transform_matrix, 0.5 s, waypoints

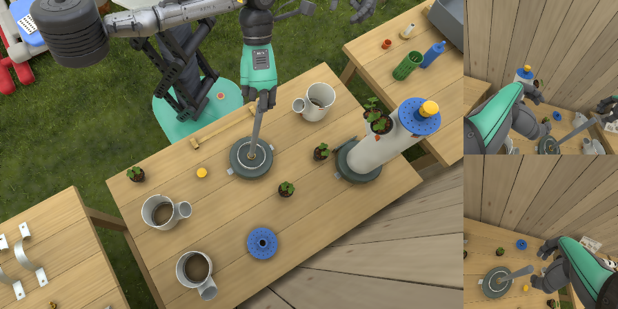R 461 -271 505, 0 0 -100, 57 -82 0, 41, tips 16 20 124, 23 76 125, 6 75 124, -10 40 65, -21 39 59. L 542 25 534, -18 -86 -48, -98 21 0, 46, tips 15 -16 124, 23 -77 125, 6 -77 125, -10 -40 66, -22 -39 60. Base. Camera 571 -629 1138, -16 29 -95, 88 48 0
right matrix: 0.820 0.573 -0.001 0.461 0.573 -0.820 0.002 -0.271 0.000 -0.002 -1.000 0.505; gripper: 0.041; thumb: 0.016 0.020 0.124; index: 0.023 0.076 0.125; middle: 0.006 0.075 0.124; ring: -0.010 0.040 0.065; little: -0.021 0.039 0.059
left matrix: -0.104 -0.979 -0.178 0.542 -0.473 0.206 -0.857 0.025 0.875 -0.005 -0.484 0.534; gripper: 0.046; thumb: 0.015 -0.016 0.124; index: 0.023 -0.077 0.125; middle: 0.006 -0.077 0.125; ring: -0.010 -0.040 0.066; little: -0.022 -0.039 0.060
base: 0.000 0.000 0.000

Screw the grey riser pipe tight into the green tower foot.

right matrix: 0.820 0.572 0.000 0.461 0.572 -0.820 0.003 -0.271 0.001 -0.003 -1.000 0.503; gripper: 0.045; thumb: 0.015 0.019 0.124; index: 0.024 0.076 0.125; middle: 0.006 0.076 0.125; ring: -0.010 0.041 0.066; little: -0.021 0.039 0.060
left thumb: 0.015 -0.017 0.124; index: 0.023 -0.078 0.125; middle: 0.006 -0.078 0.125; ring: -0.010 -0.041 0.066; little: -0.021 -0.039 0.060
